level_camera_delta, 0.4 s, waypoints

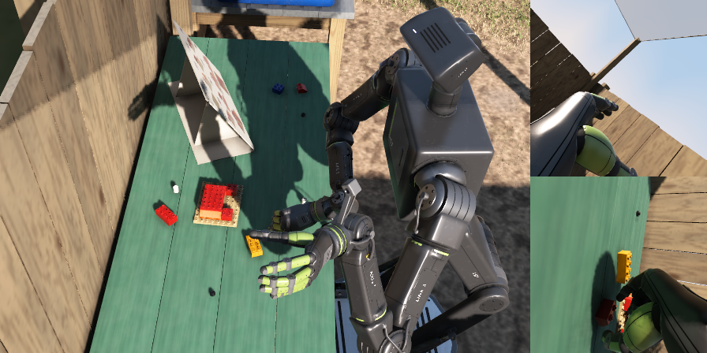R 67 1485 1155, -47 65 59, -77 1 -63, 30, tips 15 16 124, 15 79 126, 7 44 74, -10 40 66, -22 40 59. L 8 890 628, -98 -16 -11, -16 35 92, 96, tips 15 12 123, 21 -106 124, 4 -106 125, -13 -107 122, -28 -104 102. Base. Camera 1512, 1 74 67, 100 -2 0

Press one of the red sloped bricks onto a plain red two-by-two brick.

R500486502482500485499t500500500i500499500m500500500r500500500l501499501 L500500500 B500500500
